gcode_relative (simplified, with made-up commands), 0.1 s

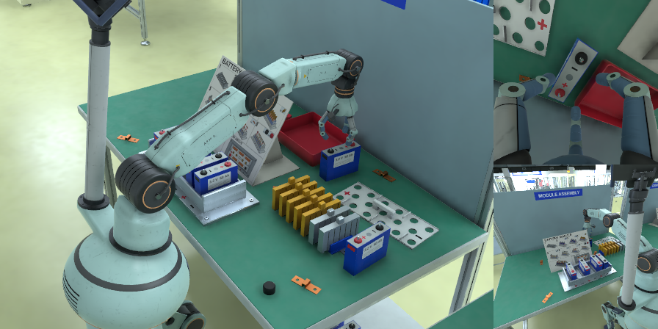R 655 46 140, 1 0 -100, 5 100 0, 71, tips 0 -43 146, 37 22 146, -38 22 146. Base. Camera -502 -1191 1153, 45 70 -56, 84 -54 0

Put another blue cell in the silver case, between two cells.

G91 G1 X-0.5 Y-1.5 Z-6.0 A0.0 B0.0 C-0.2 S70.5
